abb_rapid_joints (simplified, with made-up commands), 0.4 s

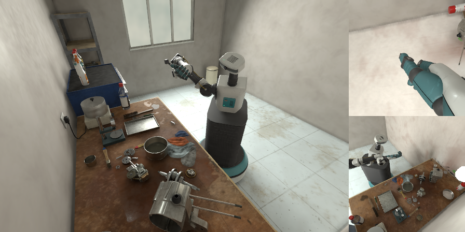R joints 52 128 134 149 22 125, 468 -245 535, 29 64 71, 95 -11 -29, 0, tips 64 96 80, 23 80 105, 5 84 111, -13 78 106, -31 69 92. Torso joints 99. Camera 1298 -12 786, -77 -29 -56, -33 94 -4
MoveAbsJ [52.3,128.2,134.2,148.6,22.0,124.6], v10, fine, tool0;
g_MoveTo 0.0;
Set_thumb [64.3,95.6,79.9];
Set_index [23.1,80.2,105.2];
Set_middle [4.7,84.0,110.7];
Set_ring [-13.4,78.3,105.8];
Set_little [-31.4,68.6,91.5];
Set_torso [99.0];

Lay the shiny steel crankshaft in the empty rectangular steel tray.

MoveAbsJ [63.4,112.3,137.7,146.5,-2.4,116.5], v200, fine, tool0;
Set_thumb [64.7,96.0,79.3];
Set_index [23.1,80.1,105.2];
Set_middle [4.7,84.1,110.7];
Set_ring [-13.2,79.0,106.3];
Set_little [-31.5,68.5,91.5];
